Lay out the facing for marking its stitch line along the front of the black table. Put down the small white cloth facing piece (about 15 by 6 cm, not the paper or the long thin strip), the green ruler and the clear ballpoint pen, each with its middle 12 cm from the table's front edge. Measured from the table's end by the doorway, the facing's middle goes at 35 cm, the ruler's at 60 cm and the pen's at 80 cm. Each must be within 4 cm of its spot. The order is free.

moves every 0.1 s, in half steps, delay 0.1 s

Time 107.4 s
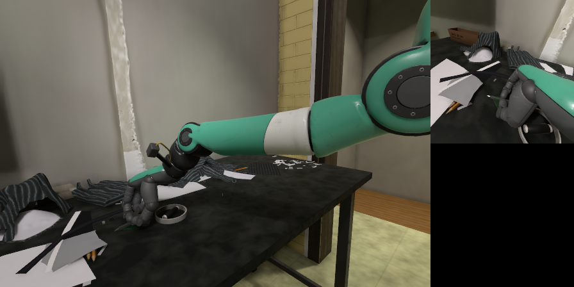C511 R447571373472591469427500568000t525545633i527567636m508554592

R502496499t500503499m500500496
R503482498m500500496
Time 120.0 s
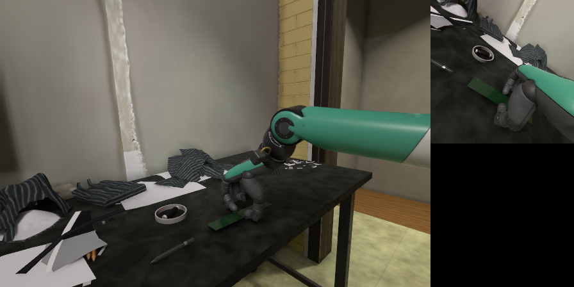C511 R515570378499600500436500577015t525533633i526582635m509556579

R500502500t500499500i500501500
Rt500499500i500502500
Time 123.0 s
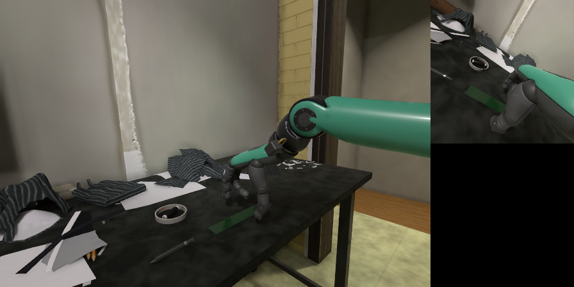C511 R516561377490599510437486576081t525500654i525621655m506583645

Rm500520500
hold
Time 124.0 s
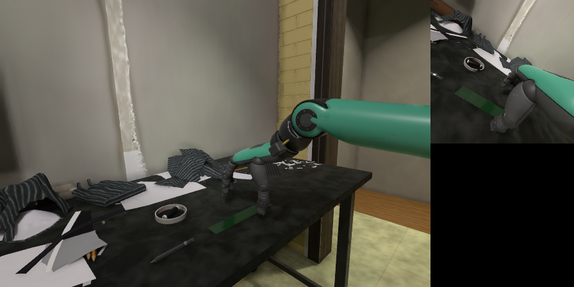C511 R518560384487598515435480573094t521503653i530617655m506619654

R517490592525488511500t500513500i500489500m500488500
R518490598525488511500t500513500i500489500m500488500
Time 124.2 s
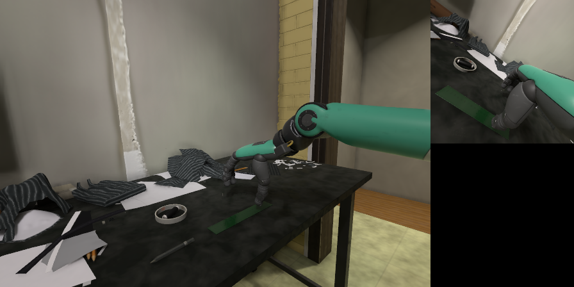C511 R519558394482596522433471568082t521509653i530612655m506611654

R519492600524488509500i500488500m500488500
R519492600522488506500t500501500i500490500m500495500
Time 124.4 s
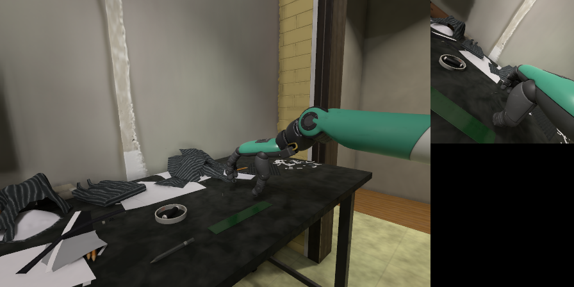C511 R521557405477593530431463562066t521517653i530604655m506604655

R518492601514488501500t500501500i500495500m500495500
R516494602505490492500t500499500i500500499m500499500
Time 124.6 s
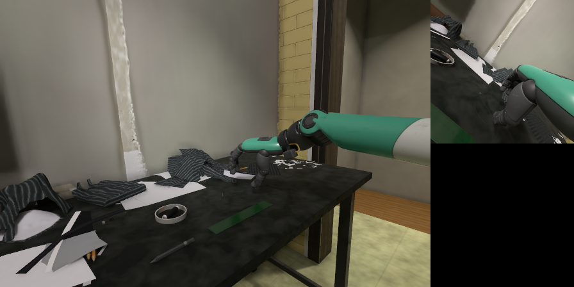C511 R523556417474590535429457556060t521518653i530598655m506599655

R514494603499490487500t500504500i500498500m500497500
R513494604498490485500t500499500i500499500m500499500
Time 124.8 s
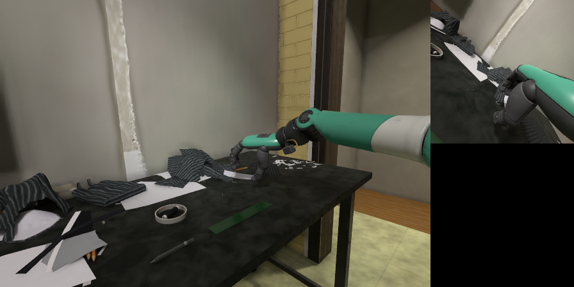C511 R524556428475590535425459553059t521519653i530598654m506598655

R513496601497490483500t500503499i500497500m500498499
R514498591496490486500t500499500i500499500m500499500
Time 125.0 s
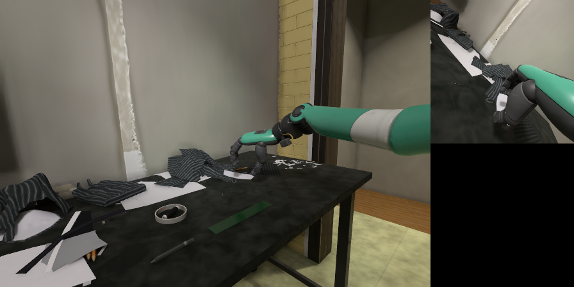C511 R526556439479592533421464550057t521520653i530596655m506597655

R511498577497492488500i500501500
R507498552499496491500t500499500i500501500
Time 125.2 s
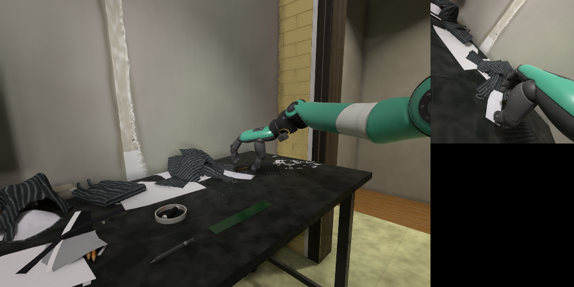C511 R528556449482593531418469547055t521520653i530595654m506596654

R504498530500498496500
R504498514
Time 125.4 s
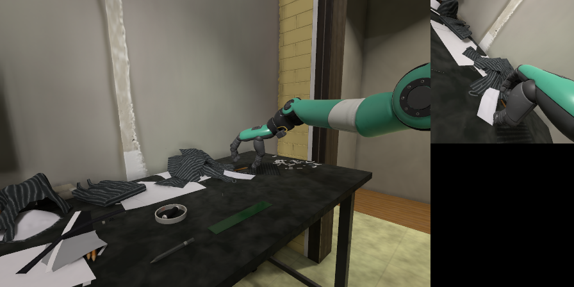C511 R528556454484594530416471546056t521520653i530596654m506596654

hold
R500500500
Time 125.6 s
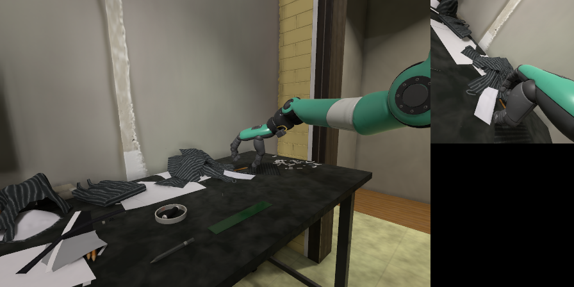C511 R529555455485594530416472546056t521520653i530596654m506596654

hold
hold
hold
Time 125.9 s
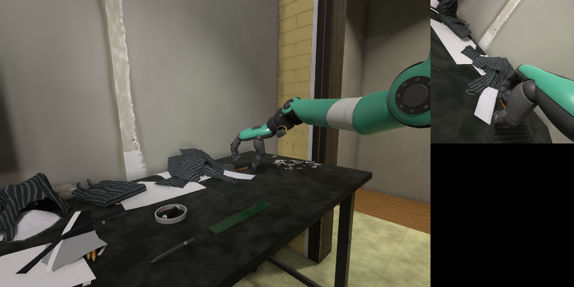C511 R529555455485594530416472546056t521520653i530596654m506596654

R497502499496500498500
R495504499494500497500
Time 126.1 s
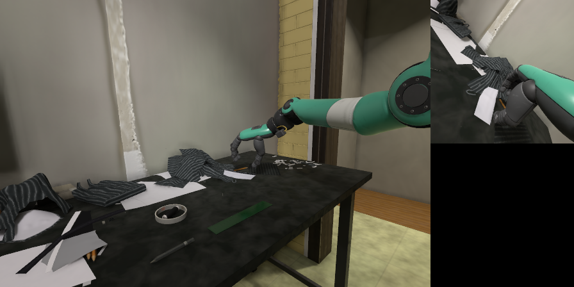C511 R529556455485594530416472546056t521520653i530596654m506596654

R492506498488502495500
R488512495482502492500
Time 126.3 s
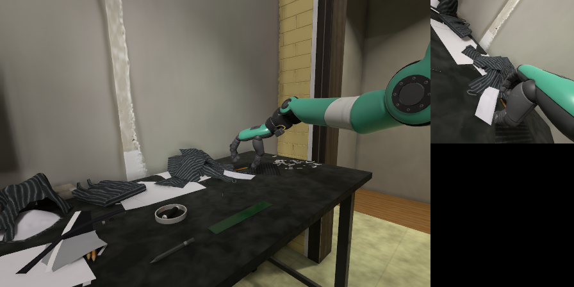C511 R528556455486595527415475547056t521520653i530596654m506596654

R482514497478502490500
R479516496474502487500
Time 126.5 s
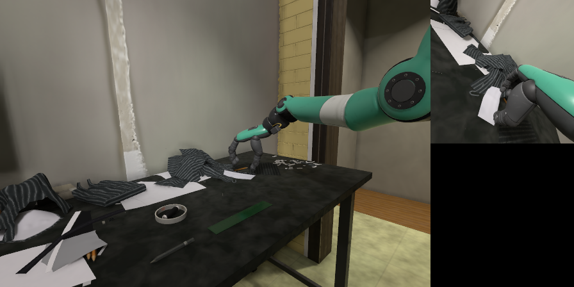C511 R527558454490598520415481549056t521520653i530596654m506596654

R483514498474502487500
R486514499478502490500
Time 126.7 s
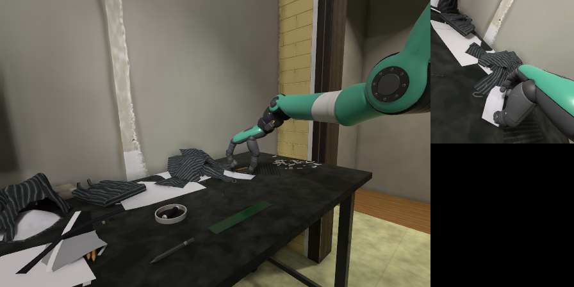C511 R525560453495599510415490552056t521520653i530596654m506596654

R490520499487500494500
R495526499494500497500
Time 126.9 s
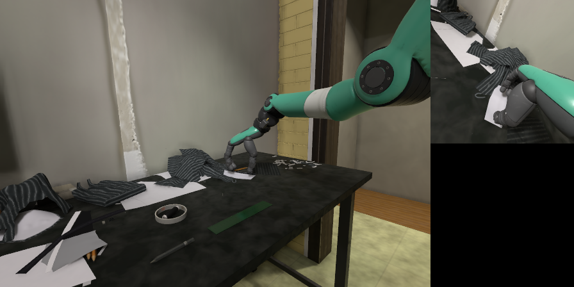C511 R523562453498600502415497553056t521520653i530596654m506596654

R499524498
R500516500t500503500i500497500m500497500
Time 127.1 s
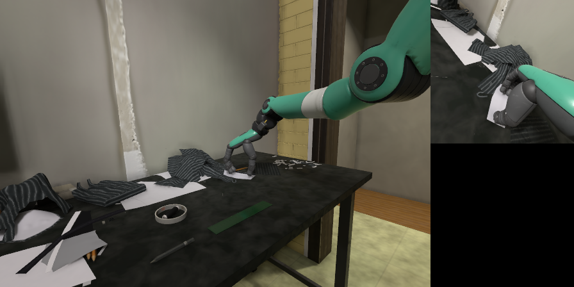C511 R523565453499600500415499553056t521520653i530596654m506596654

R498508501i500498500m500499500
R497506502t500507500i500496500m500498500
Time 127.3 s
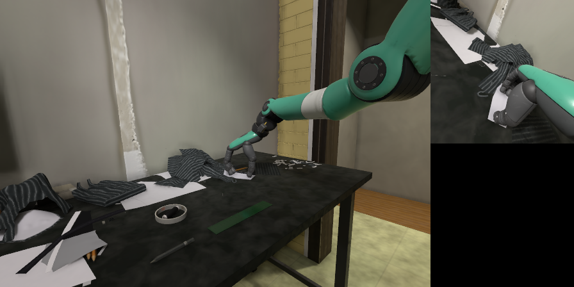C511 R523566453499600501415499553054t521520653i530595654m506595654

R495506503t501511499i500494499m500497499
R494506501t501512498i500494499m500496499
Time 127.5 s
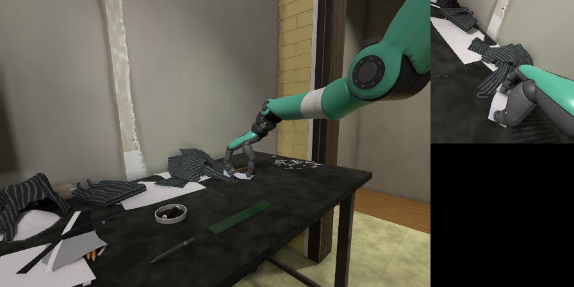C511 R522566453499600500415499553051t521522653i530593654m506594654

R494504501i500495499m500496499
R494504501t500507499i500496500m500497500
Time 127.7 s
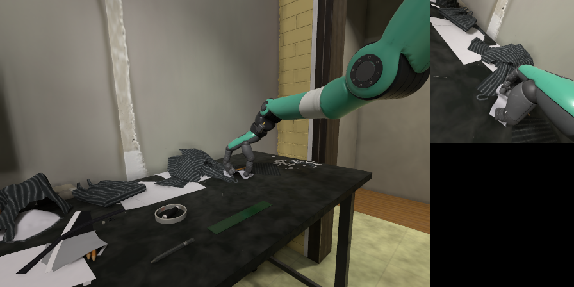C511 R522566454499600500415499553039t522530652i530589654m506591654

R495504503i500496500m500497500
R495502503t500503500m500497500
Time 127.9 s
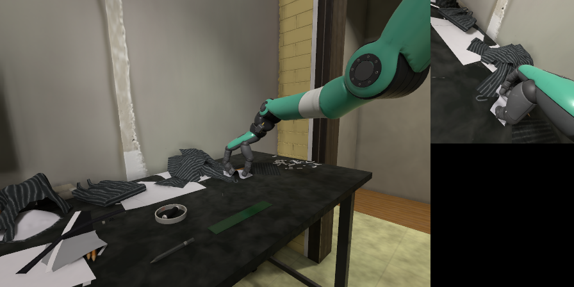C511 R521566454499600501415499553033t522534651i530586653m506589653

R496502500t500504500i500497500m500497500
R494502501m500497500
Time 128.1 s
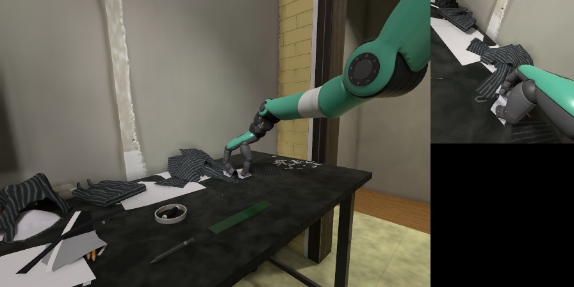C511 R520566454499600501415499553030t522535651i530584653m506587653

R495502503t500504500i500497500m500497500
R495502503t500503500m500497500
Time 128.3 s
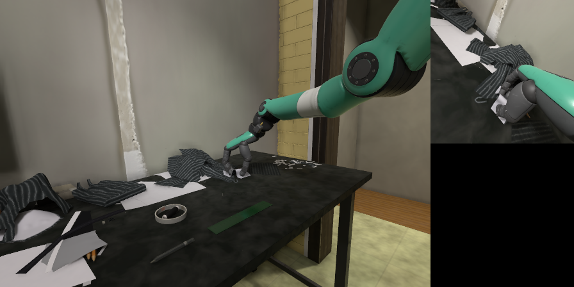C511 R520566455499600501415499553026t522537651i530582653m506585653

R495502503t500504500i500498500m500497500
R495502503i500498500m500497500
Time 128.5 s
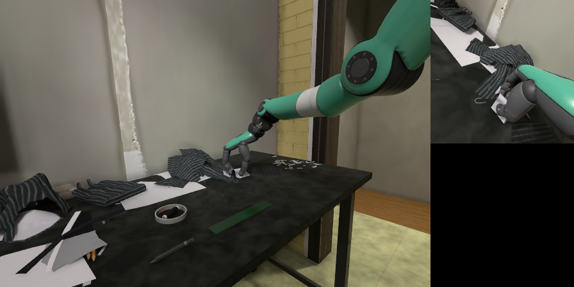C511 R519566455499600501415499553022t522539651i530580653m506583653

R495502503t500503499i500498500
R493502504t500503499i500498500m500498500
